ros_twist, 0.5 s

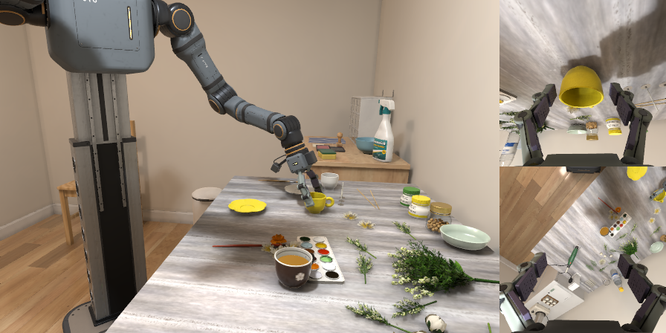R 607 5 1327, 0 0 -100, 0 100 0, 106. L 483 463 793, 39 18 -90, -42 91 0, 84. Camera 1106 -220 1110, -79 56 -24, 58 82 0

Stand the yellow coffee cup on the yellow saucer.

right_twist: {linear: {x: -0.001, y: 0.000, z: 0.000}, angular: {x: 0.00, y: 0.00, z: 0.00}}
right_gripper: {position: 0.106}
left_twist: {linear: {x: -0.002, y: 0.000, z: -0.001}, angular: {x: 0.00, y: 0.00, z: 0.00}}
left_gripper: {position: 0.052}
